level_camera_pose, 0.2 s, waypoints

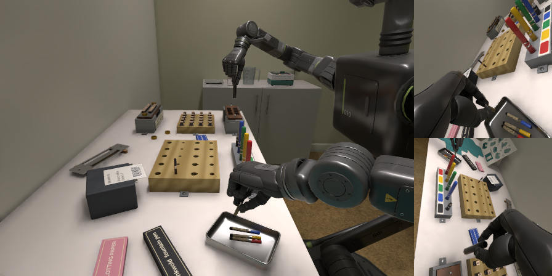R 120 160 989, 0 100 0, -58 0 -82, 2, tips 15 35 124, 16 58 126, 6 45 63, -10 43 56, -22 42 51. L 73 312 396, -32 93 18, 58 34 -74, 0, tips 16 -38 124, 16 -55 126, 7 -45 63, -10 -43 56, -22 -41 51. Base. Camera 402, 0 39 92, 100 -1 0
R530540497500600500442500418002t500500500i500500500m500500500r500500500l500500500 L518578349468593518558534426000t500500500i500500500m500500500r500500500l500500500 B500500500

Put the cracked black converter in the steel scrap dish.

R530540497500600500442500418000t502511496i502488496r499500500 Lt501490497i501510497
